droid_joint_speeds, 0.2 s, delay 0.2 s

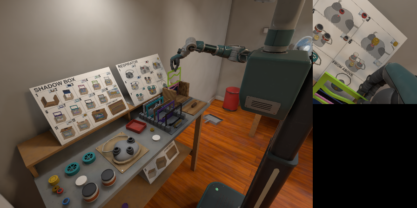R joints 78 56 -67 100 -125 75 -135, 629 -238 1105, 7 -3 -100, 100 -5 8, 0, tips 15 41 124, 24 54 126, 6 54 125, -10 43 56, -22 42 51. Torso joints 755. Base. Camera 24 702 1447, 56 -66 -50, -77 -63 -4

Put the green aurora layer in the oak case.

[-0.05, -0.01, -0.02, 0.00, -0.05, -0.05, 0.03, 1.00, 0.000, 0.000, 0.000, 0.000, 0.000, 0.000, 0.000, 0.000, 0.000, 0.000, 0.000, 0.000, 0.000, 0.000, 0.000, 0.000, 0.000, 0.000, 0.00]
